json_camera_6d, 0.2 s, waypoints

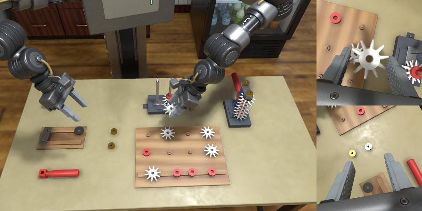R -250 17 827, 47 61 63, -22 78 -59, 47. L 51 10 943, -51 54 67, -5 -79 61, 56. Base. Camera 1672, 2 -60 -80
{"right": {"position": [-0.250, 0.017, 0.827], "rotation": [0.853, -0.140, -0.504, -0.220, 0.777, -0.589], "gripper": 0.047}, "left": {"position": [0.051, 0.010, 0.943], "rotation": [-0.857, -0.279, -0.434, -0.049, -0.793, 0.607], "gripper": 0.056}, "base": [0.000, 0.000, 0.000]}

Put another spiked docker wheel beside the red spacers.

{"right": {"position": [-0.250, 0.017, 0.827], "rotation": [0.853, -0.140, -0.503, -0.221, 0.777, -0.590], "gripper": 0.047}, "left": {"position": [0.052, -0.047, 0.946], "rotation": [-0.856, -0.280, -0.435, -0.045, -0.798, 0.601], "gripper": 0.046}, "base": [0.000, 0.000, 0.000]}
